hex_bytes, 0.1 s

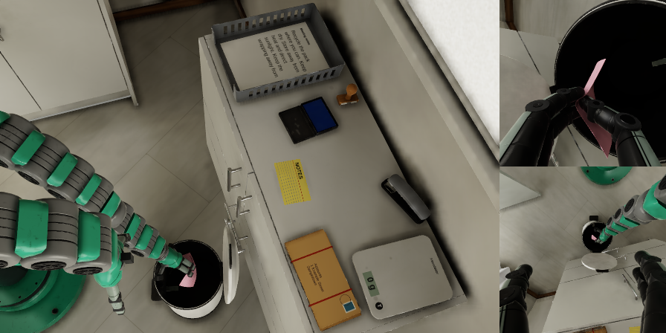R -220 940 176, 0 100 0, -10 0 99, 126, tips 0 -75 146, 12 74 147, -12 74 147. L -130 1544 297, 53 82 -22, -75 58 31, 0, tips 0 3 145, 12 -6 147, -12 -2 146. Camera 1943, 5 91 41, 100 -5 0

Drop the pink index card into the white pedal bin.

800800800800800800000800800800800800800800800800800800800800800800FF28008E785880073E83F80073E839
